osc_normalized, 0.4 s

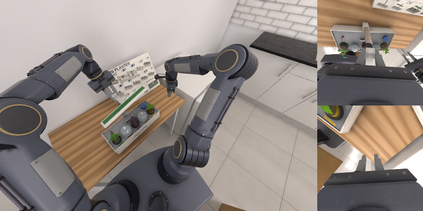R 442 -361 152, 0 0 -100, 88 -47 0, 24. L 495 -23 276, -21 -23 -95, 31 -94 16, 27. Base. Camera 36 -39 710, 51 -30 -81, -50 -86 0

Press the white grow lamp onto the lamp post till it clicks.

[0.000, 0.000, 0.000, 0.000, 0.000, 0.000, 0.57, -0.009, -0.018, -0.036, -0.005, 0.019, -0.007, 0.71, 0.000, 0.000, 0.000]
